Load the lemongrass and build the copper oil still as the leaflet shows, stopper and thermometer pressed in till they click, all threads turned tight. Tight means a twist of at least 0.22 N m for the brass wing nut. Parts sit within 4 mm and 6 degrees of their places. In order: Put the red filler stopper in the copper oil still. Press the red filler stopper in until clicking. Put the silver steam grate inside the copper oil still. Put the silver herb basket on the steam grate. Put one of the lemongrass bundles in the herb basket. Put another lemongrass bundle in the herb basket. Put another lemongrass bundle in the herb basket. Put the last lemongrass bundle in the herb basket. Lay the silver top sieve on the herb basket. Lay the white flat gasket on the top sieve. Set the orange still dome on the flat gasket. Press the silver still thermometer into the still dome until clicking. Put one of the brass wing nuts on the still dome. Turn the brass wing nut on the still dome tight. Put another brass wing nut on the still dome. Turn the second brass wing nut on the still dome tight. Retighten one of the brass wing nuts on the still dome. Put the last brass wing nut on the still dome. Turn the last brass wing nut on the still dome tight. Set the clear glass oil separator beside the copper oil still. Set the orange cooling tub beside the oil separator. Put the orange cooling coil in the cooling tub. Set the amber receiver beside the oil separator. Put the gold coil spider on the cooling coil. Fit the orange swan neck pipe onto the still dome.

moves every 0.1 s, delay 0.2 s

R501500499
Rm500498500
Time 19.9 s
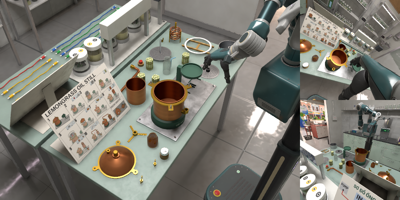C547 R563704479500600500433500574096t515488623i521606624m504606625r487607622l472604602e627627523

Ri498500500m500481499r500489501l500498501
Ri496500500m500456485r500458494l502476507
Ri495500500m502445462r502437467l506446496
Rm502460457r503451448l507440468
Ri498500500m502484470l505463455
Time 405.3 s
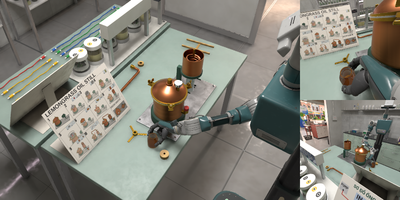C547 R499803471436571469456500590050t515510625i524574626m506576625r490540566l479539559e622764481

Rt500513498i500493499m500493498r500500497l501501497
Rr500500497
Ri499493499r500500497l501500497
Rr500500497l500500498
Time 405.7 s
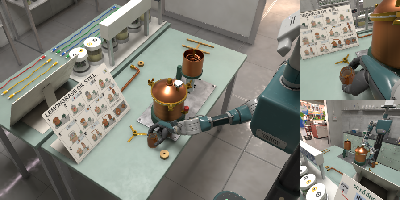C547 R499803471436571469456500590047t515513625i524575625m506575625r490540563l479539557e622764481

R500498499
R500489499r500501497l500500498
R503479498
R515476496501501500500
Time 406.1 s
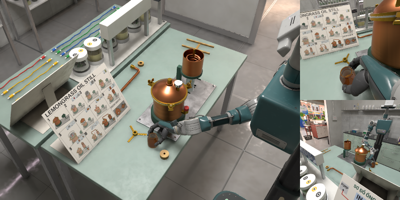C547 R499803471436571469456500590047t515512624i524574625m507574625r490540560l479539554e622764482

R530478494501503500500r499501498l500501499e525501503
R543482492500504500500
R550485491500505500500
R553488494500505500500t501513499r500502499l500501499
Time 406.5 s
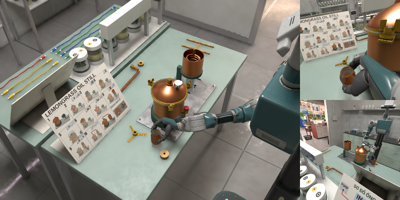C547 R507793470435571471459499591047t514512624i524574625m507574625r490541557l479540552e631765482

R553488499500505500500e548495501
R552490508500505500500e548489507
R551492515500506500500e549485510
R548493522500506500500e548480514
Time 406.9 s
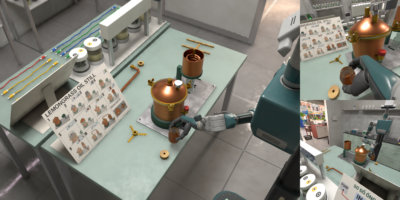C547 R527788468434571475465499594047t514512624i524574625m507574625r490543556l478541551e647764481

R545494527500505500500e546475518
R543495532500505500500e543471521
R541496535500505500500e540467523
R538497538500505500500e536464524
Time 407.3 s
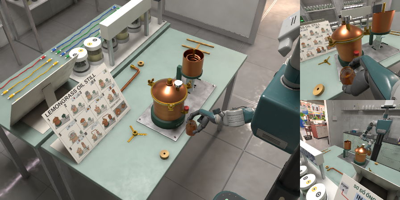C547 R548785477432571481472500596047t514512624i524574625m507574625r490543556l478541551e667756486

R535498540500505500500e532460525
R532499542500506500500e527459525
R529500544501506500500e522459524
R525501546501505500500e516460523
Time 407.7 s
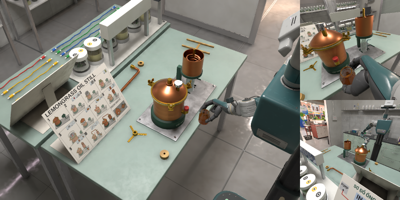C547 R565783494431571485479500598047t514512624i524574625m507574625r490543556l478541551e682741496

R522502548500505500500e511462522
R518504550500506500500e506468519
R514505551501506500500e502474517
R510505552501506500500
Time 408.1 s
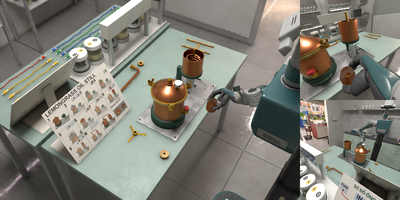C547 R577784516429570491488500599047t514512624i524574625m507574625r490543556l478541551e690721508

R507506552500505499500
R505506552500505499500e496497506
R504506553500506500500e496504502
R504507553501506500500
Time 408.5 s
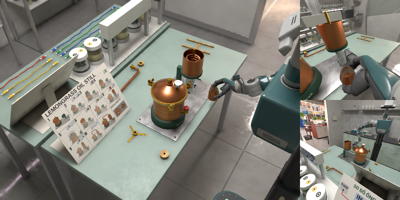C547 R581786539429571497495500600047t514512624i524574625m507574625r490543556l478541551e689716512

R503507552501505500500t502513499l500501500
R499509546500505500500
R495510539500504500500
R488513524501503499500
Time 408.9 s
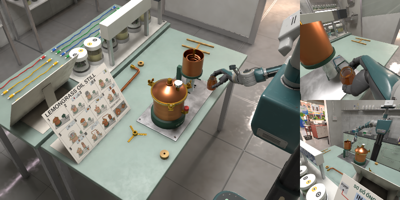C547 R583790562429570502503499600047t515512624i524574625m507574625r490543556l478542551e685719514

R483514510
R484511501
R490506499500500500500
R495503499
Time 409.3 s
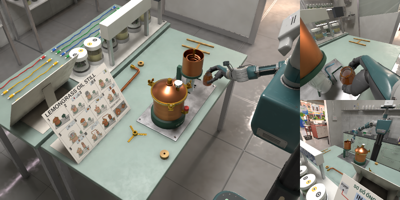C547 R578796572429571505506499600047t515512624i524574625m507574625r490543556l478542551e678728515

hold
hold
hold
hold
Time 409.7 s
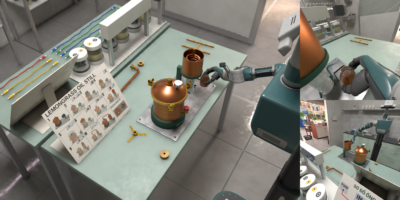C547 R576797572429571505506499600047t515512624i524574625m507574625r490543556l478542551e677729515

hold
R498503501
R495506504e492505502
R491506505e489506503
R490502506e489505503
R490500505e489504504
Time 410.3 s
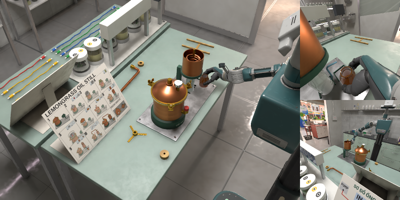C547 R574799573429571505506499600047t515512624i524574625m507574625r490543556l478542551e674731515

R489499505e490503504
R489499506e489503504
R489499506e489503504
R490499506e489503504
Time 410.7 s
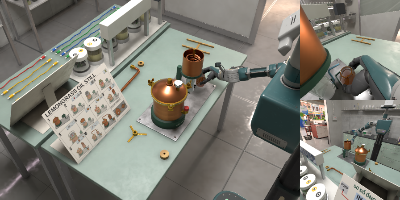C547 R570800576429571505506500600047t515512624i524574625m507574625r490543556l478542551e671732516

R490499505e489503504
R493501504e491503503
R495502502e494503501
Rt500513499i500494499m499493499e497502500
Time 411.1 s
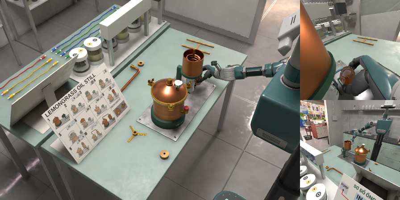C547 R566800579429571505506500600047t515512624i524574625m507574625r490543556l478542551e666733518

hold
hold
hold
hold
R500500499t500507500i500497500m500497499
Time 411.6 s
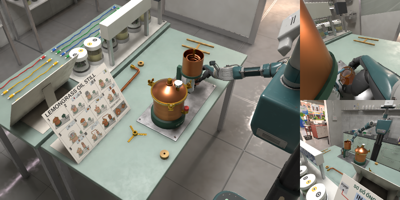C547 R564800580429571505506499600047t515512625i524574625m506574625r490543556l478542551e664734518

Rt499500500i499500500m500499500
Rt500499500i500501500m500501500
Rt500499500i500502500m500502500
Rt500498500i500502500m500503500
Rt500498500i500503500m500503500
Rt500493500i500510500m500511500r500498504l501498502
Rt500494500i500511500r500499503l500499503
Rt500498500r500498507l501498505
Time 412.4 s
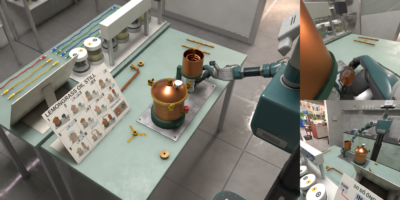C547 R564801580429571505506500600053t515509625i524577625m506578626r490543556l478542551e664734518

Rr500499505l500499504
Rm500501500r500500504
Rr500500502l500500502
Rr500500502
